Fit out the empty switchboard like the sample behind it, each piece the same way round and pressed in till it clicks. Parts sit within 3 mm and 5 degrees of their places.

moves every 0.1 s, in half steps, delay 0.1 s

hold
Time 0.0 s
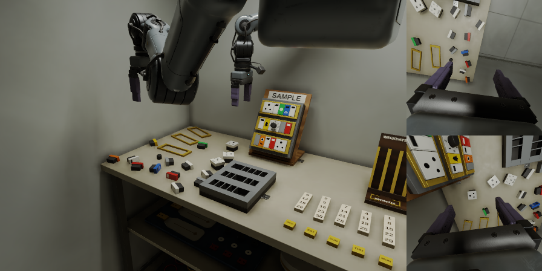C520 R540568527500600500441500419094e606470514 L456549471500600500441500419094e484522390

L492506494
L500500500
hold
hold
hold
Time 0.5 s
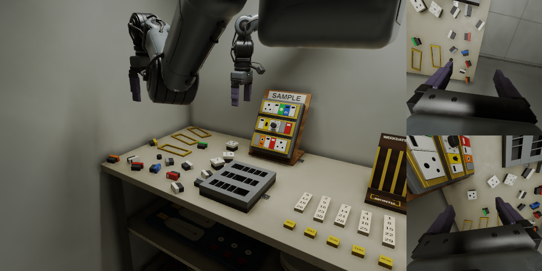C520 R540568527500600500441500419094e606470514 L456549471500600500441500419094e484522390

hold
L500504500500498500466
L504518494502486504500
L512540486504470508500
L525568469506454512500
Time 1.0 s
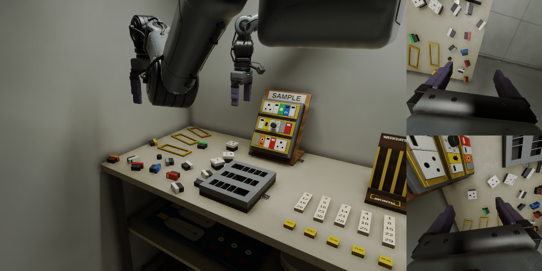C520 R540568527500600500441500419094e606470514 L456552470498600501448500415093e484523389

L540588451504444510500
L558594434502448502500
L568590428500458496500
L571584425498464490500
L570574430500470488500
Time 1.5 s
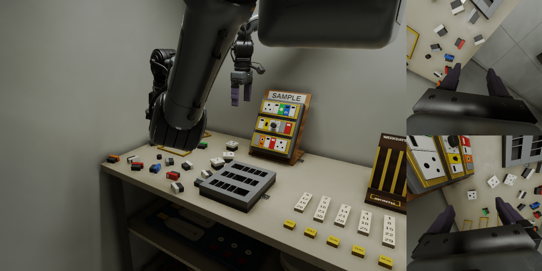C520 R540568527500600500441500419094e606470514 L471576454494600501491500400060e488538371

L552554446500478492500
L533536467500486494500
L514516486500492496500
hold
hold
